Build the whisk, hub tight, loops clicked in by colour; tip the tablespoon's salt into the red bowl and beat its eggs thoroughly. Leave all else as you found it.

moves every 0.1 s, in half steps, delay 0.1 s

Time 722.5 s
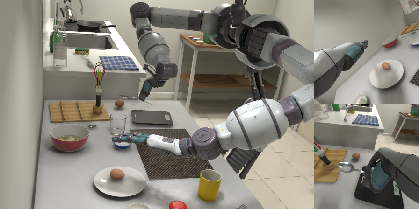C522 R494668689459591488495511599000t524544633i528567635m509555581e483569758 L506663523454588511586548481035t573372592i538323619m506310625e649571517

R456488414496506501500e489466419
R456486414496506501500e493464419
R456484414e498480428
R456486414497504500500e500498434
R457488415497506500500e501504436
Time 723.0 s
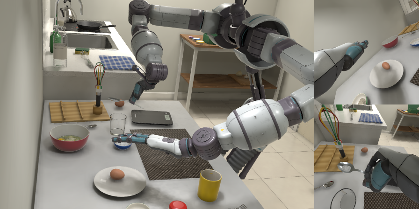C522 R483665666459590489500513599000t524544633i528567635m509555581e481563738 L506663523453588511586548481035t573372592i538323619m506310625e649571517

R455488417496506501500e502504437
R458490417496504501500
R461496422496504501500
R461498425496504501500
R463502428497506500500
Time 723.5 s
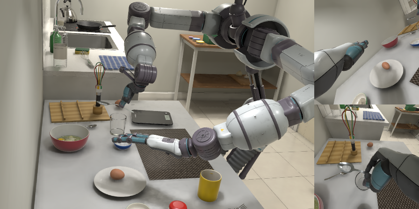C522 R472662644459591489506515599000t524544633i528567635m509555581e482565722 L506663523454588511586548481035t573372592i538323619m506310625e649572517

R464504430497504500500
R464506430497504500500
R464506430496504501500
R464506430496504501500e516540447
R464506430496504501500e519564454
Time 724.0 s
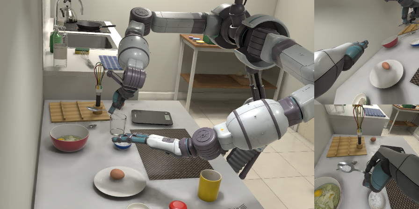C522 R463664625460591489511517598000t524544633i528567635m509555581e485570706 L506663523454588511586548481035t573372592i538323619m506310625e649572517

R466508431497504500500e522576452
R464508432497504500500e528572446
R464508432496504501500e531558441
R463504435494504502500e532532438
R464504442493506500500
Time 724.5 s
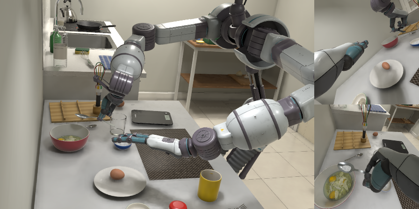C522 R454665607462592488515519597000t524544633i528567635m509555581e492586691 L505663523454588511586548481035t573372592i538323619m506310625e649572517

R463502452489508498500
R467502464488508497500
R471502477488506497500
R477500485489504498500
R484500492493502500500
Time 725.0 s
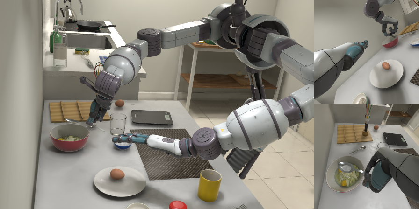C522 R446666595464592483523526594000t524544633i528567635m509555581e499588679 L506663523454588511586548481035t573372592i538323619m506310625e649572517

R493500497496502501500
hold
hold
hold
hold
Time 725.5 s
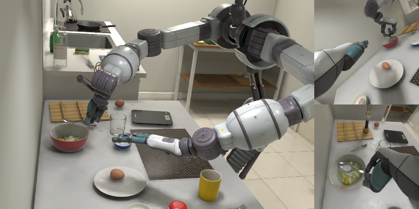C522 R444666594465591481524529593000t524544633i528567635m509555581e499588678 L506663523454588511586548481035t573372592i538323619m506310625e649572517

hold
hold
R500500500496500501500
R498498501490500500500
R498498504483500500500
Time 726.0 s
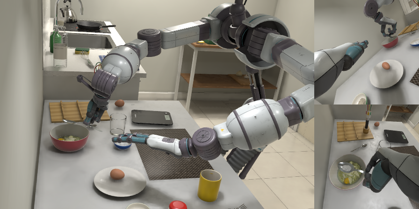C522 R444666594464591480524530592000t524544633i528567635m509555581e499588679 L506663523454588511586548481035t573372592i538323619m506310625e649572517

R497498502477500499500
R496500505470500499500
R498498504464502498500
R498498504460502499500
R500498503461502501500
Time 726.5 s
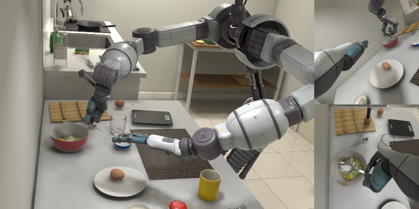C522 R443665593464585461525549583000t524544633i528567635m509555581e492590695 L506663523453588511586548481035t573372592i538323619m506310625e649572517

R500500503461502501500
R498500501461504501500
R498502501461504501500
R500502500462504502500
R500502500462504502500
